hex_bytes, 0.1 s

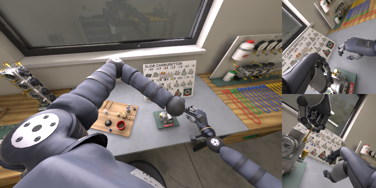R 317 559 331, -16 70 70, 5 -70 71, 23, tips 15 28 124, 24 66 125, 6 66 126, -10 40 66, -21 39 60. L 212 486 307, 6 99 11, -54 12 -83, 0, tips 18 -37 106, 19 -52 108, 6 -43 69, -10 -41 61, -22 -40 55. Base. Head 32 48. Camera 632, 0 74 67, 100 0 0

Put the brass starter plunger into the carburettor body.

800800800800800800C298008008008008008008008008008008008008008008007FE80582C800800800FFF800800800800800800800800800800800800800800800800800800800800
